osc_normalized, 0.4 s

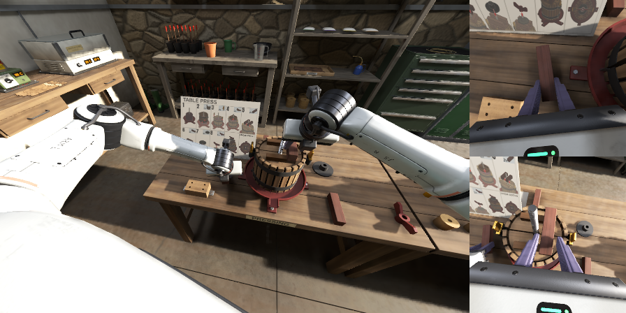R 612 18 257, 55 14 -82, 24 -97 0, 43. L 540 264 50, 43 22 -88, 47 -88 0, 31. Base. Camera 144 34 615, 65 30 -70, 42 -91 0

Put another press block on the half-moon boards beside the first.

[-0.098, -0.333, 0.094, 0.002, -0.003, -0.001, 0.25, 0.063, -0.111, 0.532, 0.001, 0.001, -0.042, 0.67, 0.000, 0.000, 0.000]
